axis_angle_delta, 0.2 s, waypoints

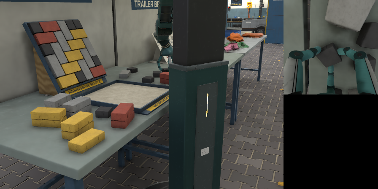R 515 -321 28, 0 0 -100, -18 98 0, 56, tips 0 -39 152, 25 15 151, -35 20 152. Base. Camera -945 791 414, 81 -50 -29, -53 -85 -2

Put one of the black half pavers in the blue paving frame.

position: 0.0 0.0 0.4; gripper: 4.1; thumb: 0.0 3.0 -1.1; index: -2.6 -1.5 -1.4; middle: 3.7 -2.1 -1.8
base: 0.0 0.0 0.0
